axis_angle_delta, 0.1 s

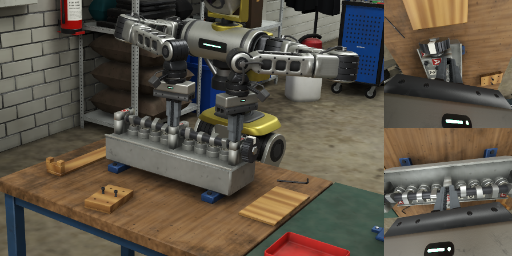R 419 120 182, 0 0 -100, 26 -96 0, 9. L 391 322 183, 0 0 -100, 98 -22 0, 9. Base. Camera 1694 1295 738, -72 -62 -31, -66 75 4

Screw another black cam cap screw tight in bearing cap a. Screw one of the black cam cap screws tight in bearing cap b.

right position: 0.0 0.1 0.0; rotation: 0.00 0.00 -1.00 28.0; gripper: 0.0
left position: 0.1 0.0 0.0; rotation: 0.00 0.00 -1.00 28.2; gripper: 0.0
base: 0.0 0.0 0.0
